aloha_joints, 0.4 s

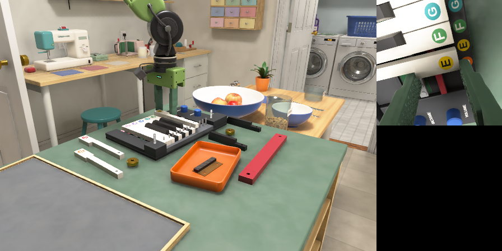R joints -18 36 105 0 39 145, 791 236 875, 0 0 -100, -80 60 0, 46. Torso joints 531. Camera 910 -559 1158, -6 93 -37, 100 7 1
[-0.313, 0.625, 1.830, 0.000, 0.689, 2.523, 0.45, 0.531]

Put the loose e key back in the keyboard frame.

[-0.312, 0.634, 1.841, 0.000, 0.670, 2.507, 0.36, 0.531]
